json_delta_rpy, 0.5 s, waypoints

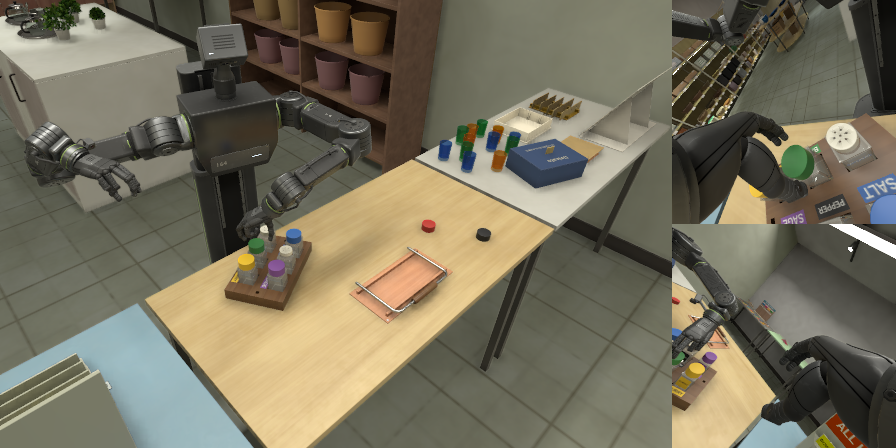R 400 -365 353, 38 32 -87, 67 55 50, 55, tips 12 6 104, 20 73 105, 5 73 105, -8 34 55, -18 33 50. L 425 -71 129, 0 0 -100, 57 82 0, 58, tips 12 -4 104, 20 -75 106, 5 -75 105, -8 -33 55, -18 -33 49. Base. Camera 1409 -392 970, -68 40 -61, 49 87 2

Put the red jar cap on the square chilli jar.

{"right": {"position": {"x": -0.2, "y": 0.7, "z": 0.2}, "rotation": {"roll": -0.1, "pitch": 0.0, "yaw": 0.0}, "grip": 0.67, "thumb": {"thumb_x": 0.2, "thumb_y": 0.2, "thumb_z": 0.0}, "index": {"index_x": 0.0, "index_y": 0.2, "index_z": 0.0}, "middle": {"middle_x": 0.2, "middle_y": 0.7, "middle_z": 0.0}, "ring": {"ring_x": 0.0, "ring_y": -0.1, "ring_z": -0.6}, "little": {"little_x": 0.1, "little_y": 0.1, "little_z": -0.2}}, "left": {"position": {"x": 22.9, "y": 166.1, "z": 5.2}, "rotation": {"roll": 0.3, "pitch": 0.0, "yaw": 34.5}, "grip": 0.73, "thumb": {"thumb_x": -0.3, "thumb_y": 0.4, "thumb_z": 0.0}, "index": {"index_x": 0.0, "index_y": -0.3, "index_z": 0.0}, "middle": {"middle_x": 0.0, "middle_y": -0.6, "middle_z": 0.0}, "ring": {"ring_x": 0.0, "ring_y": -0.2, "ring_z": -0.1}, "little": {"little_x": 0.1, "little_y": 1.0, "little_z": 1.1}}}
